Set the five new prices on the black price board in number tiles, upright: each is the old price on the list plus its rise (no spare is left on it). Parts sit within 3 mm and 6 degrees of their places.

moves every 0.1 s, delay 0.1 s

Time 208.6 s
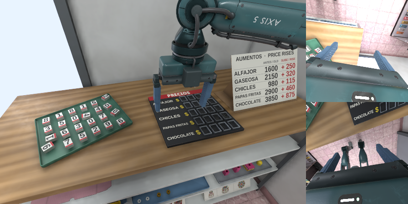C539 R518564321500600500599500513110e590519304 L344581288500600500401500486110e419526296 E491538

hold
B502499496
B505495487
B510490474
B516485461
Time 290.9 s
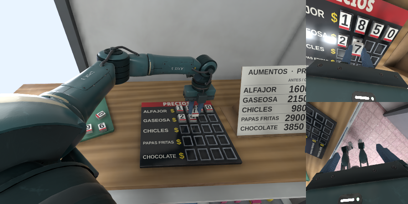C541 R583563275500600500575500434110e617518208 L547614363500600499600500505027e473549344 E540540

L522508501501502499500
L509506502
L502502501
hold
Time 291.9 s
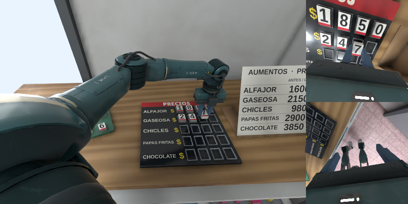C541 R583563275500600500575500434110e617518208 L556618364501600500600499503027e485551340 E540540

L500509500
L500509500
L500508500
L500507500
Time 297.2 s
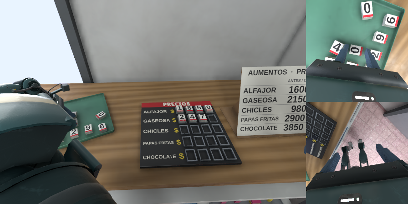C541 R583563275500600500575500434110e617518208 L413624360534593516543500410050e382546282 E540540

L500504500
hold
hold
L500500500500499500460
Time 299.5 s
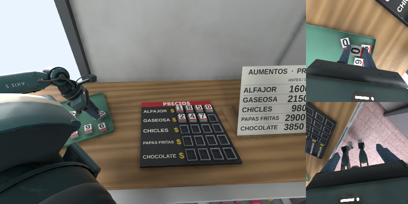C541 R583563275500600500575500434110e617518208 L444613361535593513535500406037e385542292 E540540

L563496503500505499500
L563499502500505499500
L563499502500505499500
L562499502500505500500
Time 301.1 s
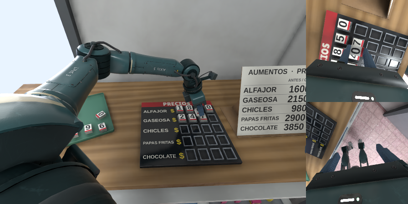C541 R583563275500600500575500434110e617518208 L554613364537593502506500400037e460546345 E540540

L534507502
L520507502501502500500
L508504502
L502501501500500500500
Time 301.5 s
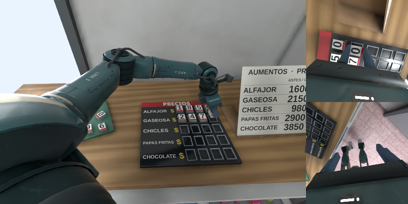C541 R583563275500600500575500434110e617518208 L568616364537593501502500400037e477549343 E540540

hold
hold
L501503500
L502507500500499500500
L502509500
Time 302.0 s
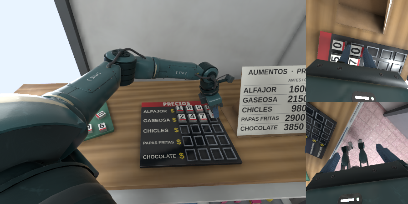C541 R583563275500600500575500434110e617518208 L568617364538593501502500400037e478550343 E540540

L501510500
L500509500
L500508500
L500507500
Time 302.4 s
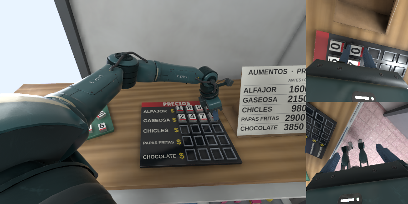C541 R583563275500600500575500434110e617518208 L568621364537593501503500400037e479552342 E540540

L499507500
L500504500
hold
hold
L500503500500500500510
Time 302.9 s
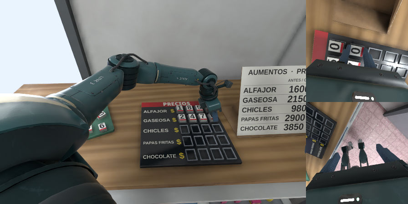C541 R583563275500600501575500434110e617518208 L569622365538593502503500400037e479553342 E540540

L500501500500500500509
L500500500
L500499499
L500495500
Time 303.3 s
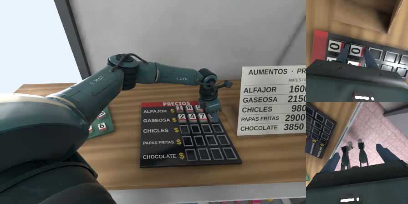C541 R583563275500600500575500434110e617518208 L568623364537593501503500400046e479553342 E540540

L500490500
L500485500
L499483500
L492486501
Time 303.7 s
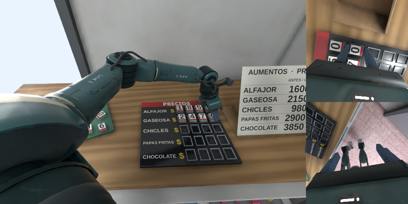C541 R583563275500600500575500434110e617518208 L568619364538593501503500400046e478551342 E540540

L481492502499499501506e484490505
L463494503499498503500
L448494504500497503500
L438494504500496503500
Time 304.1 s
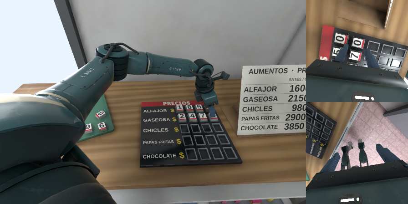C541 R583562275500600500575500434110e617517208 L560613365536593502505500400052e470545344 E540540

L434495505500496504500
L433496505499496504500
L432496505499496504500
L432497504499496505500
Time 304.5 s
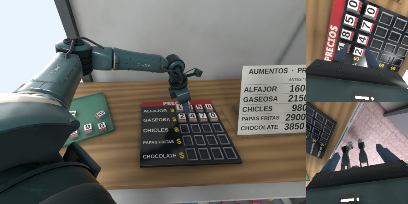C541 R583562275500600500575500434110e617517208 L532611367531595504511500401052e445542344 E540540

L432499504499496505500
L433500505499496504500e452497478
L433501505499496504500e456497475
L432501505499496505500
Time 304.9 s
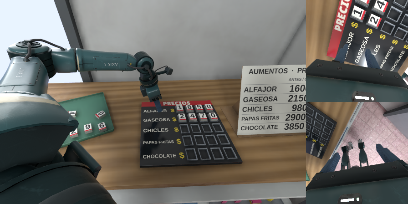C541 R583562275500600500575500434110e617518208 L502610369526597504517500402052e422542336 E540540

L432501505499496505500
L433500505499496504500
L433501504499496504500
L433501504499496504500
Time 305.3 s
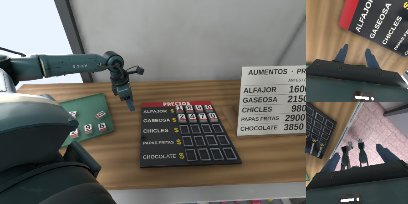C541 R583563275500600500575500434110e617518208 L473611372519598504523500403052e405542324 E540540

L433501504499496504500e479502471
L433500504499496504500e482504474
L433500504499496504500e485503477
L433501504498496505500e489501481
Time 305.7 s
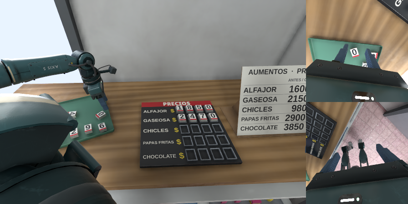C541 R583563275500600500575500434110e617518208 L443611374514599504529500404052e394543311 E540540

L433503504498496505500e492502485
L434504505499496504500
L433505504499496504500
L433505504499496504500
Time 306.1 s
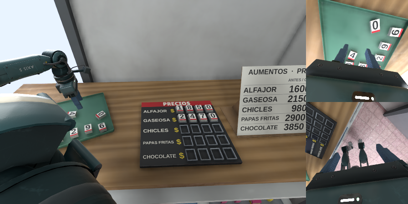C541 R583563275500600501575500434110e617518208 L414612376508600502535499406052e390544304 E540540

L434506504499496504500
L439506504499496504500
L448506504499497504500e506503512
L463507503499498503500e507504511
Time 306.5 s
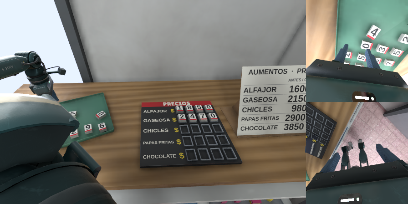C541 R583563275500600501575500434110e617518208 L385614377503600501541499409052e390543304 E540540

L478506502
L490503502500499501500
hold
hold
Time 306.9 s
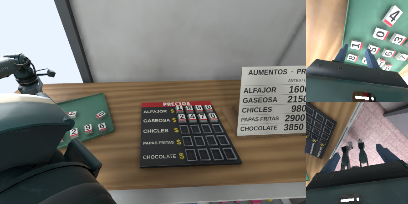C541 R583563275500600500575500434110e617518208 L374617378501600500543499410052e392544308 E540540

hold
hold
L499505500
L499510500
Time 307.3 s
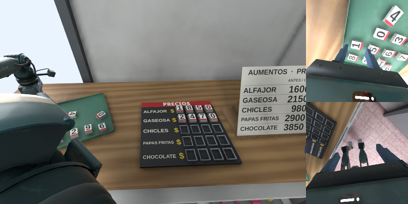C541 R583563275500600500575500434110e617518208 L374617378500600500543499410052e392544308 E540540

L500514500
L500515500
L500513500
L500509500
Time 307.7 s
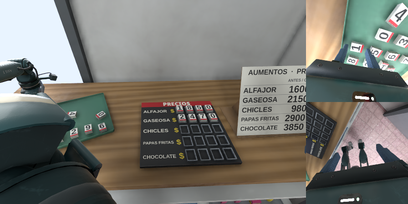C541 R583563275500600500575500434110e617518208 L374622378500600500543499410052e394544310 E540540

L500506500
L500504500
L500502500
hold
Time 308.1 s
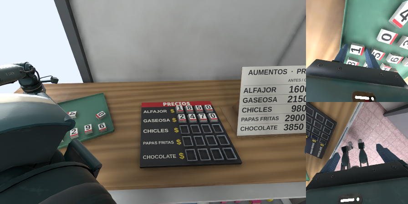C541 R583563275500600500575500434110e617518208 L374625378500600500543500410052e394545311 E540540

hold
L500500500500500500460
L500500500500500500460
L500500500500500500460
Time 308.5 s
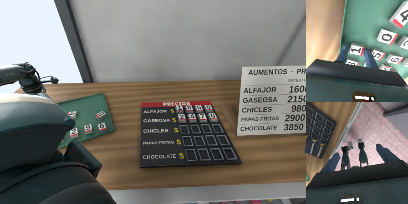C541 R583563275500600500575500434110e617518208 L374626378500600500543500410041e394545311 E540540

L500500500500500500462
hold
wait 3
L500495500
L500490500
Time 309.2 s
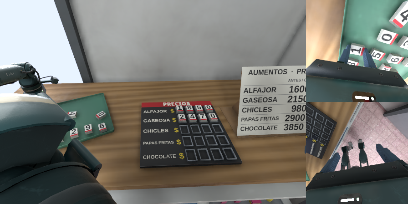C541 R583563275500600500575500434110e617518208 L374625378500600500543500410037e394545311 E540540

L500486500
L502484500
L508486498
L517490496500501500500
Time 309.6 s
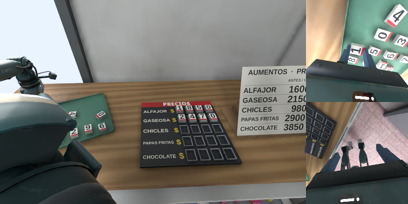C541 R583563275500600500575500434110e617518208 L374619378500600500543500410037e393544309 E540540

L535492494500503500500e492501486
L551493492500504500500e491500484
L560493490500504500500e494498487
L563493488499505499500e497499493
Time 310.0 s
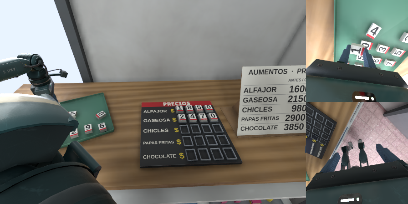C541 R583562275500600500575500434110e617517208 L392615375499600500539500408037e389543303 E540540

L565493489500505499500e500499500
L564496488499505499500e503499507
L565497488499505499500e506499512
L565499489500505499500e508500516
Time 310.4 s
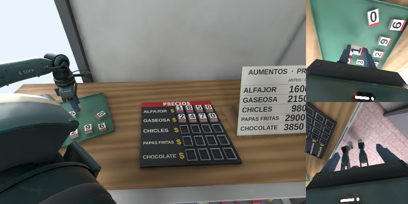C541 R583563275500600500575500434110e617518208 L419613370500600500532500405037e389543302 E540540

L565500489500505499500
L565500488499505500500
L565499488499505500500
L564499489500505499500
